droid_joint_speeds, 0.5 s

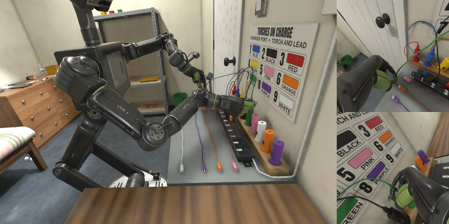R joints 44 11 -58 83 -37 -76 161, 667 -76 934, 94 29 -19, 30 -95 2, 1, tips 17 35 106, 19 57 108, 6 45 64, -10 43 56, -22 42 51. L joints 99 40 -108 122 50 -93 148, 491 166 932, 31 -22 -92, -57 -82 0, 5, tips 13 -34 124, 16 -61 125, 7 -45 64, -10 -42 57, -22 -41 52. Torso joints 383. Base. Camera 396 -733 1241, -11 89 -44, 99 7 -11

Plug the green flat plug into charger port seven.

[-0.01, 0.00, 0.00, -0.01, -0.02, 0.01, 0.03, 1.00, 0.000, 0.000, 0.000, 0.000, 0.000, 0.000, 0.000, 0.000, 0.000, 0.000, 0.000, 0.000, 0.000, 0.000, 0.000, 0.00, 0.00, 0.00, 0.00, 0.00, 0.00, 0.00, 1.00, 0.000, 0.000, 0.000, 0.000, 0.000, 0.000, 0.000, 0.000, 0.000, 0.000, 0.000, 0.000, 0.000, 0.000, 0.000, 0.000, 0.000, 0.000, 0.000]
